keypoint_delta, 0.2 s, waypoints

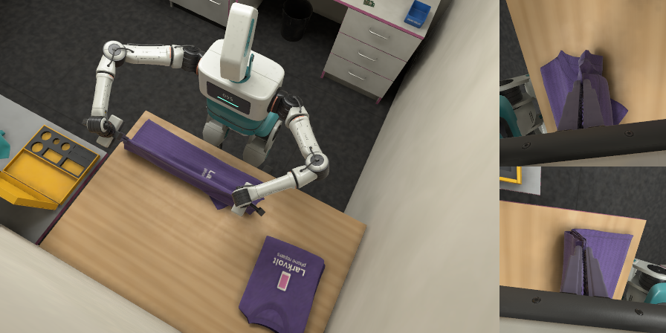R -442 1546 811, 15 95 28, 45 -32 84, 4. L 110 1545 532, 14 95 28, -45 32 -84, 3. Base. Camera 2456, 7 91 41, 100 -8 0

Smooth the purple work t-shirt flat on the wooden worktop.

R499506496502498505497500498 L497507496505497505501500497 B500500500
